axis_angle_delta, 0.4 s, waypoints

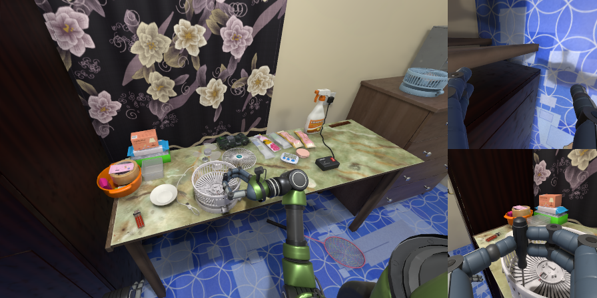R 547 -155 880, 59 81 0, 81 -59 0, 9, tips 0 -15 128, 12 13 129, -12 12 129. L 412 216 439, 50 -1 -86, -86 2 -50, 126, tips 0 75 145, 12 -74 147, -12 -74 147. Camera 114 -25 1354, 76 -23 -61, -29 -96 0

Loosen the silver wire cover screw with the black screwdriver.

right position: 0.3 0.2 0.6; rotation: 0.10 0.09 -0.99 1.3; gripper: 0.0; thumb: 0.0 1.5 -1.0; index: 0.0 -1.2 -0.6; middle: 0.0 -0.9 -0.4
left position: 0.0 0.0 0.0
